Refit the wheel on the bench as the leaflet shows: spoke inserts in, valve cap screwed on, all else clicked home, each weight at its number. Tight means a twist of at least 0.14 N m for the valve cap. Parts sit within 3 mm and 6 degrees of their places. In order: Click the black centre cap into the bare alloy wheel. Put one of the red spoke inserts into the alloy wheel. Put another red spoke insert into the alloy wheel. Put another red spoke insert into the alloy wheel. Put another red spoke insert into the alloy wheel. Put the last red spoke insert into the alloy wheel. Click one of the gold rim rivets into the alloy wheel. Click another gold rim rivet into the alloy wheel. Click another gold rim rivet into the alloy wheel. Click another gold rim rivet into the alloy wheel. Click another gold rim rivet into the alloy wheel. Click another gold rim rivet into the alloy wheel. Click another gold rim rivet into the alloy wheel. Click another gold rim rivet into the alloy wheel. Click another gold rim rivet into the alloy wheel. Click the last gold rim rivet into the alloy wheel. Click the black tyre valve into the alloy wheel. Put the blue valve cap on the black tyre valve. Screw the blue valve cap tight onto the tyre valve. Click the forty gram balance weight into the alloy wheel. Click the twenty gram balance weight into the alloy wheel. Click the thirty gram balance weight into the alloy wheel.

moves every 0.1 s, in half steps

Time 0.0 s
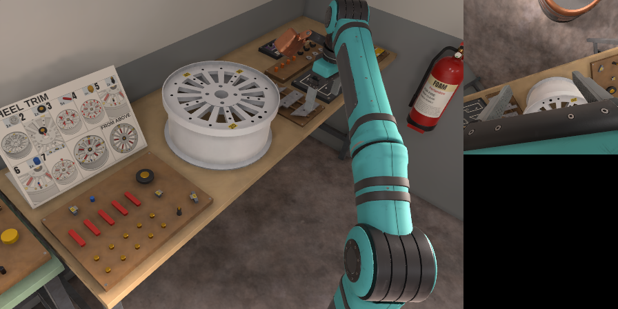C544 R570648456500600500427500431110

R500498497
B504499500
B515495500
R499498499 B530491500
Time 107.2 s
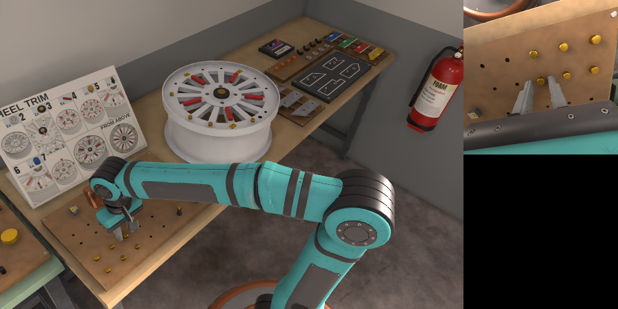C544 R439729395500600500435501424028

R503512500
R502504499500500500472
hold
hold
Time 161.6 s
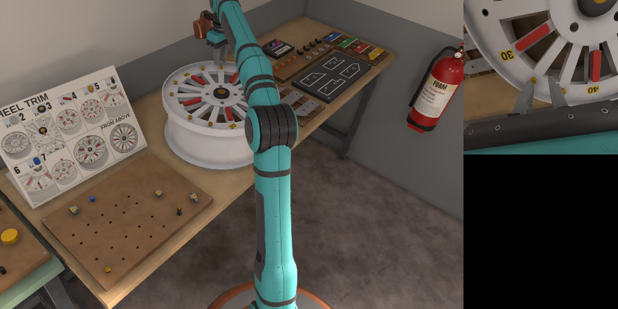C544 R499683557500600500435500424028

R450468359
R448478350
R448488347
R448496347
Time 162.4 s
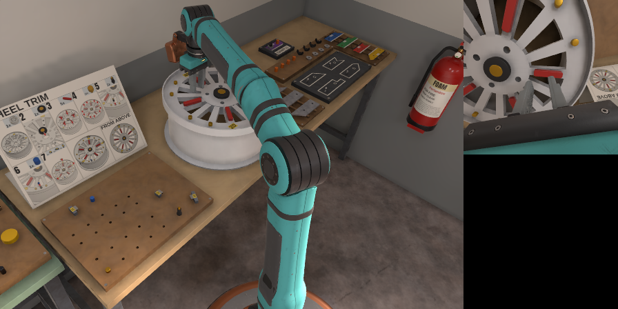C544 R480680504501600500435501424028

R448512347
R448512347
R448516347
R448518350
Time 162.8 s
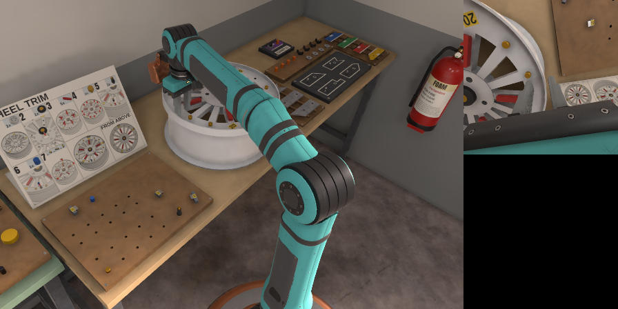C544 R471683477501600501435501424028

R448520350
R448522350
R449524349
R448526350
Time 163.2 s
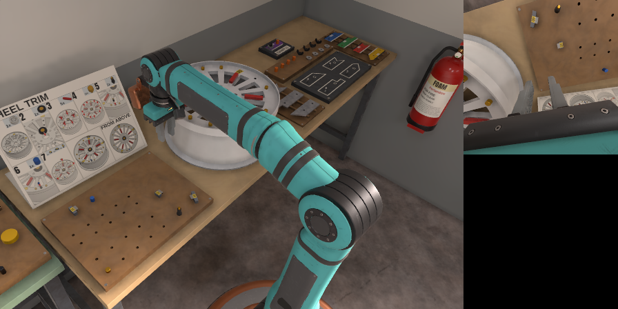C544 R461687450501600501435501424028

R449528351
R449530351
R449534351
R449538351
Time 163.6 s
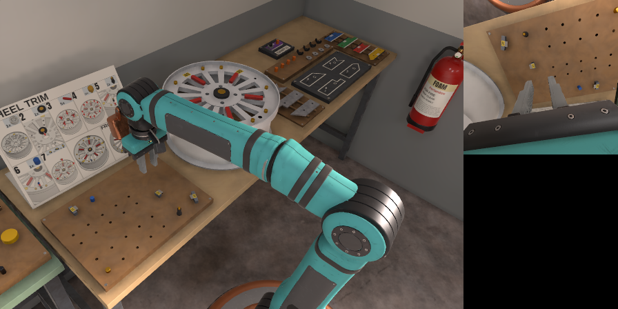C544 R452693423501600501435501424028

R449542354
R449544354
R450550356
R450556359
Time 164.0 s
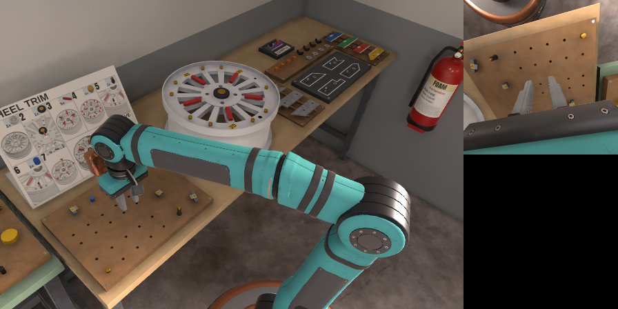C544 R443702397501600501435502424028

R452564364
R456570375
R464574397
R472572421
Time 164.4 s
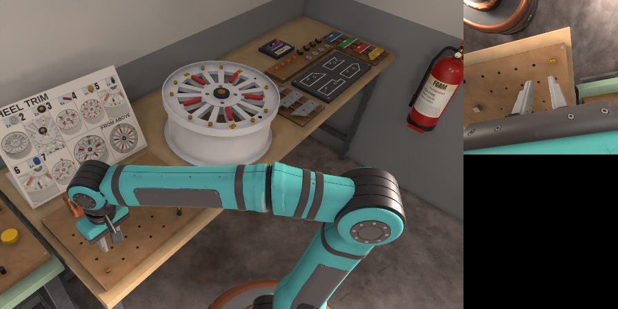C544 R435714375501600501435502424028

R484564451
R489552472
R497530487
R499512496
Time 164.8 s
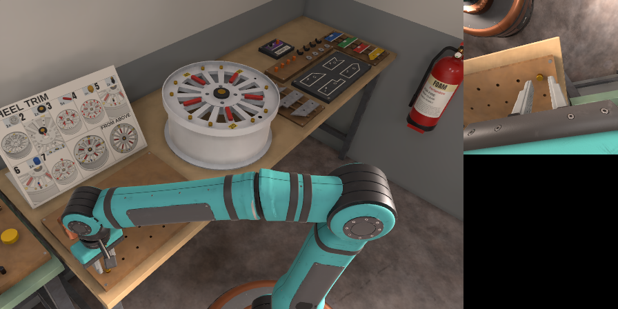C544 R433724368501600501435501424028

hold
hold
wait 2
R504498502
hold
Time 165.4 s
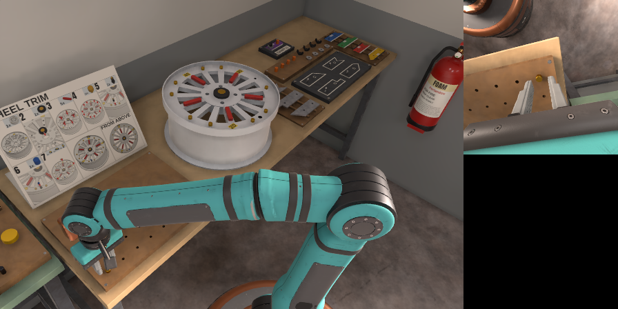C544 R433725368501600500435501424028

R504498502
hold
hold
R503512500
R504526502
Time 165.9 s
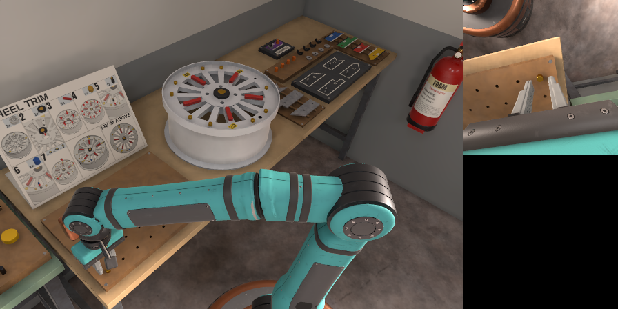C544 R433725369501600500435501424028

R503532503
R503524503
R503514500
R503504500501500502472
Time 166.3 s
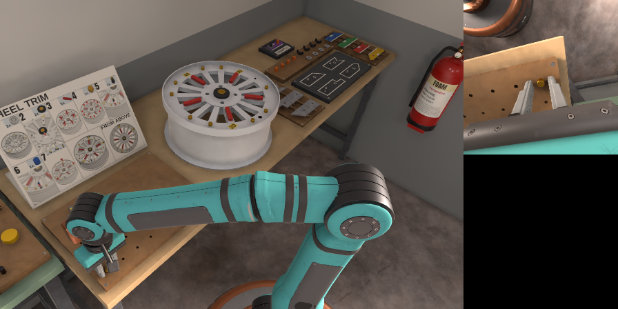C544 R433730369501600500435501424028

R502500499
hold
hold
R503496500
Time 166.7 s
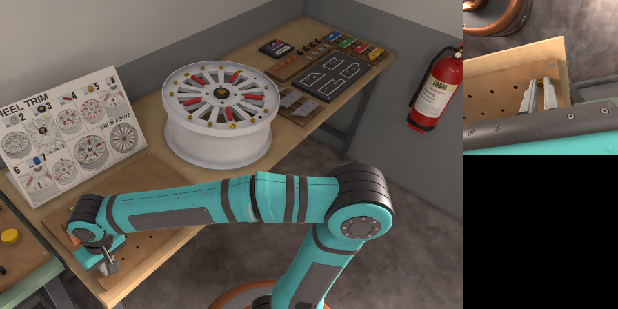C544 R433731369500600501435501424011

R503486500
R504470502
R507446508
R514422520
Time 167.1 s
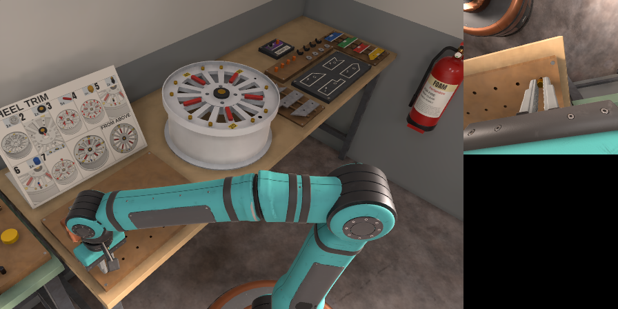C544 R434726369500600501435501424011

R528402547
R543394574
R558400601
R566410614
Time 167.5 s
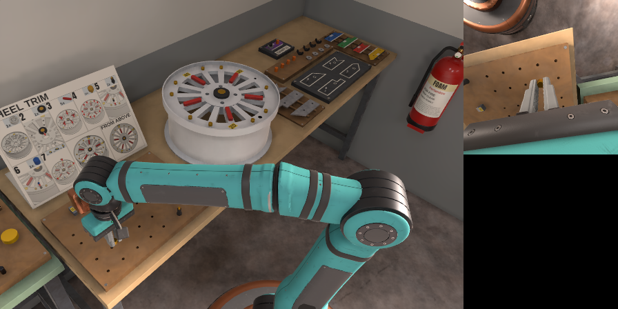C544 R440709381500600500435500424011

R573422625
R575430631502500499500
R578440634
R578446636
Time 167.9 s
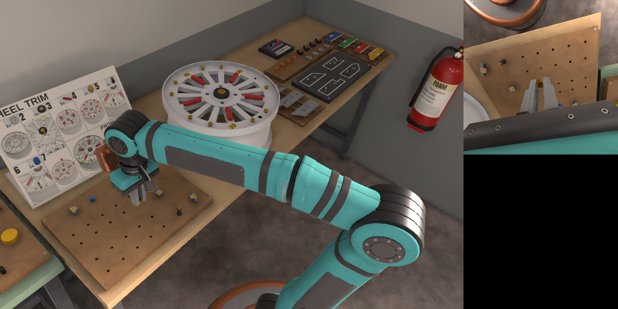C544 R452696404499600499435499424011

R578452636
R579454638
R580460639
R581462641
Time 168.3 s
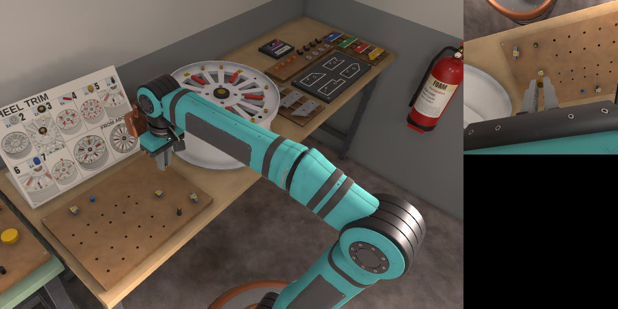C544 R466688428499600499435499424011

R580468642
R580470642
R580472642
R581474644
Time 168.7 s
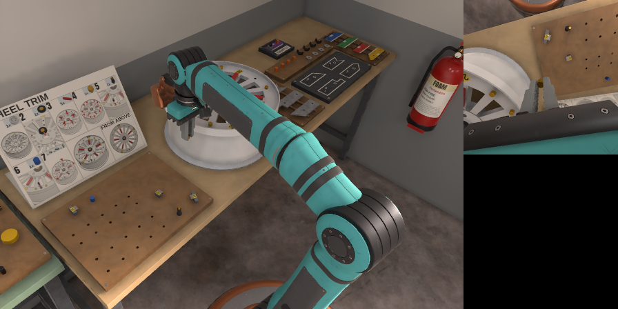C544 R480682454499600500435499424011

R583478642
R583480642
R583484642
R581486644
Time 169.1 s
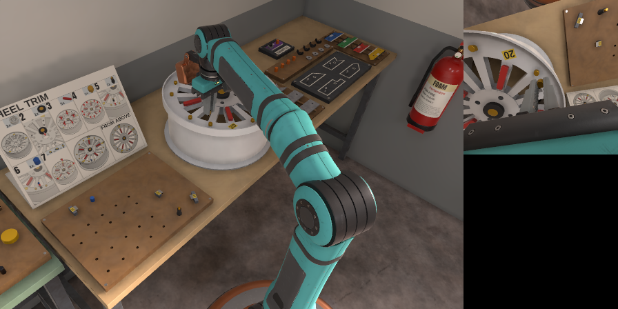C544 R494678479499600500435499424011

R581490644
R581492644
R581494644
R581498644
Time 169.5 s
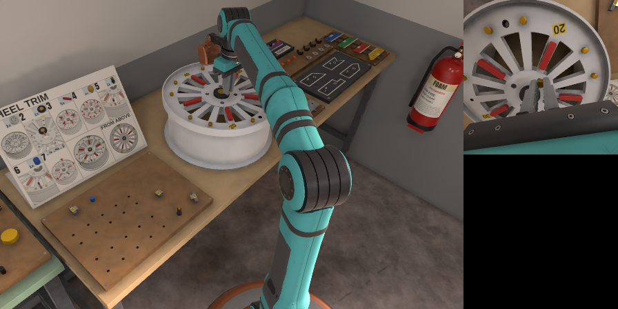C544 R509677505499600500435499424011

R581502644
R580508642
R577516639
R574524632
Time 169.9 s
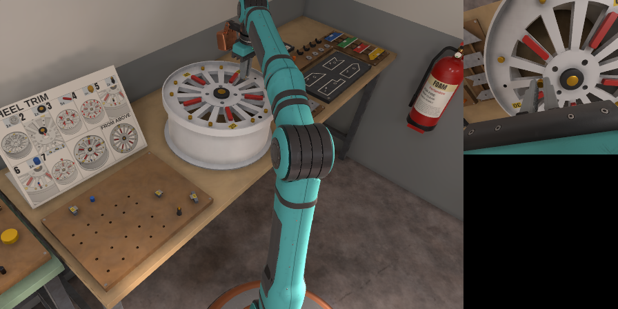C544 R523678530499600500435499424011

R565532616
R554538593
R535540562
R519538534
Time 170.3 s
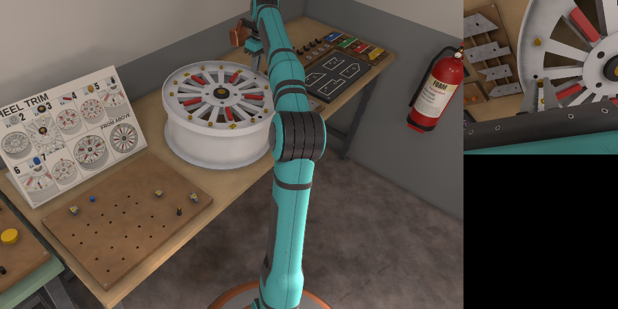C544 R533684548499600500435499424011

R508524512502500499500
hold
hold
hold
hold
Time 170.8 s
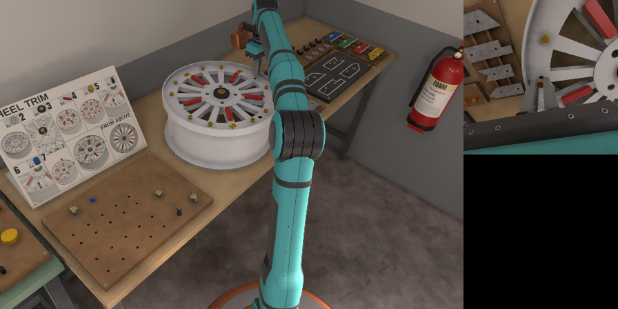C544 R534688550500600500435500424011

hold
hold
R497496497
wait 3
R499506496
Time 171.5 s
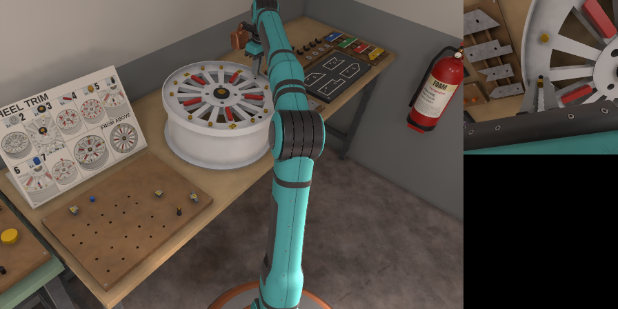C544 R534688550500600500435500424011

R499514496
R499522496
R500526497
R500526497
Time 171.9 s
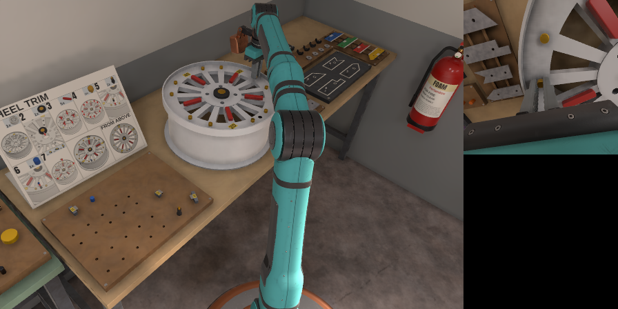C544 R534692550500600500435500424011

R500522497
R500516497
R500516497
R500510497
R500502497
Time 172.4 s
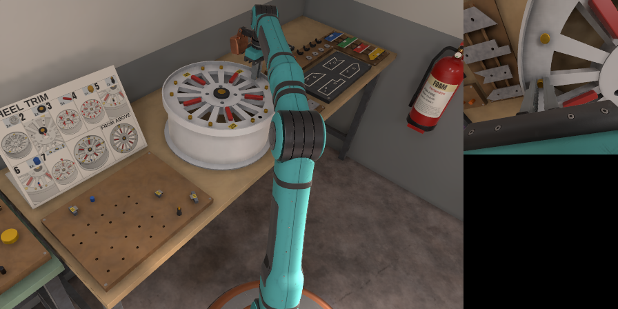C544 R534693550500600501435501424011

R500496497
R500490497
hold
hold
hold
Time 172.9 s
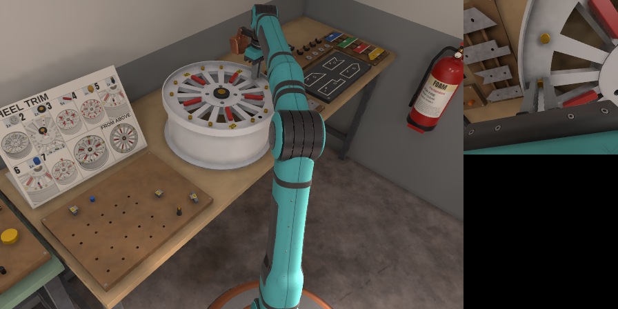C544 R534693550500600500435500424011

R500492497500500500517
R500494497
hold
R500494497
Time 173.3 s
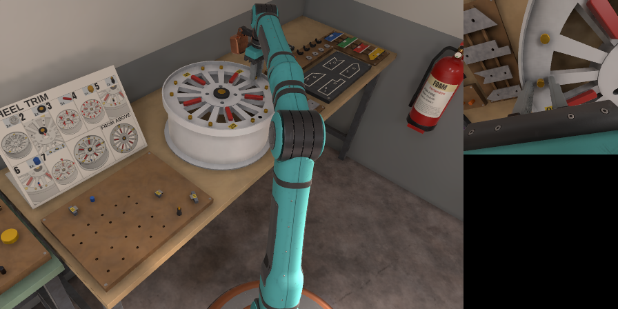C544 R534692550500600500435500424028

R500484497
R498472494
R493452480
R482438458
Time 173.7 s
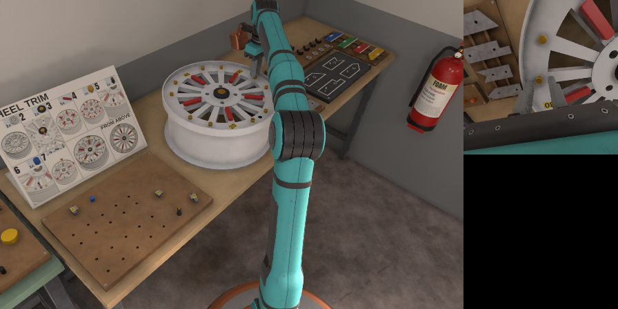C544 R533687549500600500435500424028

R466434421
R450440387
R441456364
R437470353
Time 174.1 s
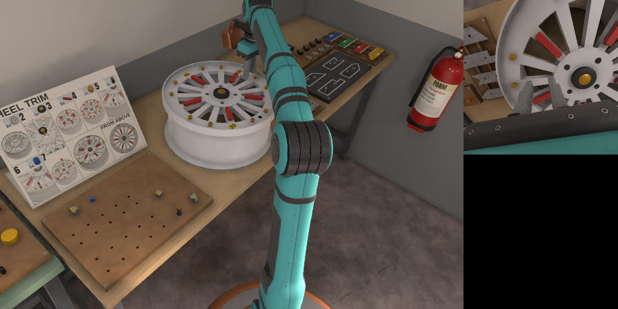C544 R524677529500600500435500424028

R435484350
R434494349
R433500349
R435506350
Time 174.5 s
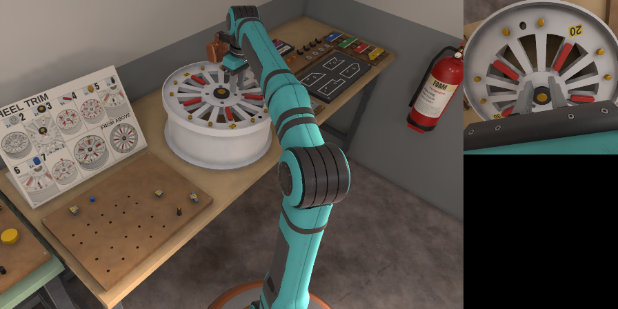C544 R513677502501600500435501424028

R435512350
R435518350
R435522350
R436526352
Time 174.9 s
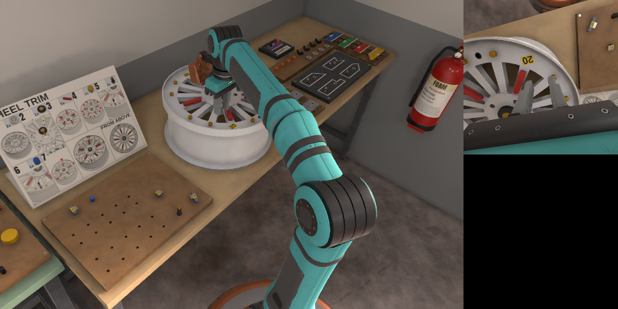C544 R501680476501600500435501424028

R436532352
R436538355
R437546356
R437554359
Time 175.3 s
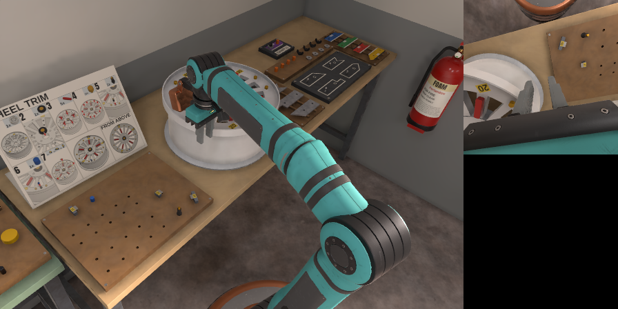C544 R489688450501600501435501424028

R440564362
R442572368
R447584377
R453594390
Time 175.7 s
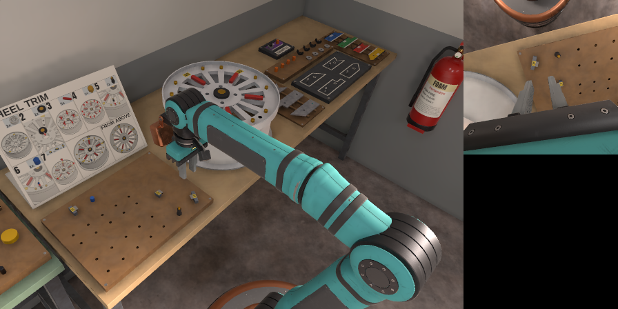C544 R479702427501600501435501424028

R464598415
R475594440
R484580466
R493562482
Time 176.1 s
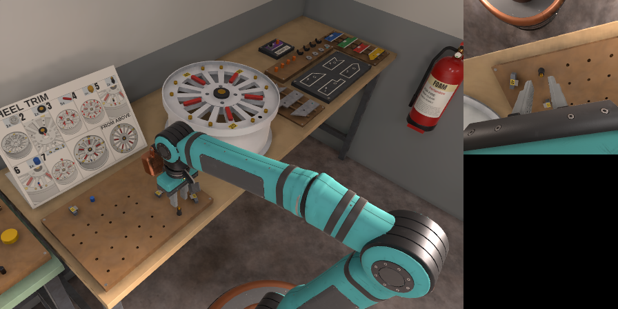C544 R475718417501600500435501424028

R498536491
hold
hold
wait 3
R503498500
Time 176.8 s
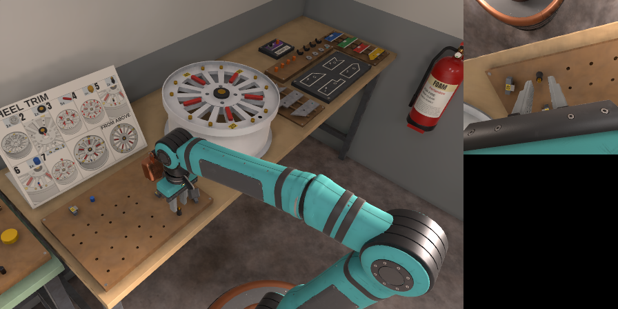C544 R474721417500600500435500424028

hold
hold
hold
R501514502
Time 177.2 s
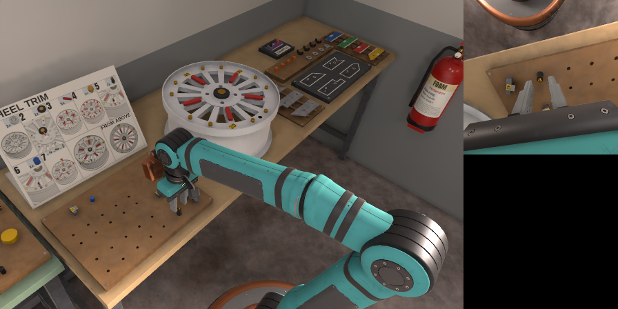C544 R475721417500600500435500424028

R501528502
R501536502
R503532500
R503524500
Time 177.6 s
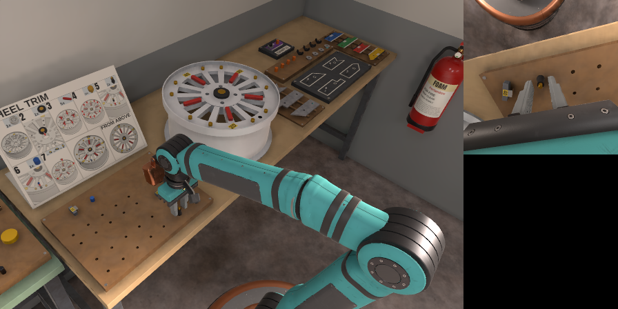C544 R475728417500600500435500424028

R503514500
R500506500
R502502499501500502472
hold
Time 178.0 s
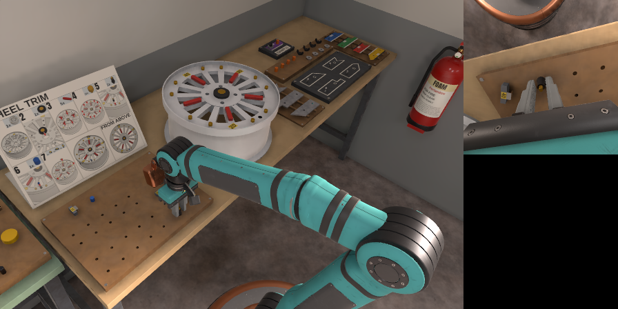C544 R475729417500600500435500424012

hold
R502498499500500500500
R500496500
R502486499
R503472500
